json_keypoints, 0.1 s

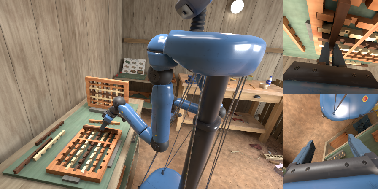R 185 -200 800, 0 0 -100, 0 100 0, 94. L 420 290 909, 43 25 -87, -50 87 0, 13. Base. Camera -227 745 1472, 56 -73 -38, -78 -62 6
{"right": {"points": [184.8, -199.8, 920.0, 185.2, -256.8, 800.0, 184.8, -142.8, 800.0]}, "left": {"points": [368.5, 260.1, 1013.7, 411.9, 303.9, 909.5, 428.3, 275.5, 909.5]}, "base": [0.0, 0.0, 0.000]}

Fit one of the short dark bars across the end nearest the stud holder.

{"left": {"points": [368.2, 259.8, 1010.8, 416.5, 298.9, 907.6, 426.5, 281.5, 907.7]}}
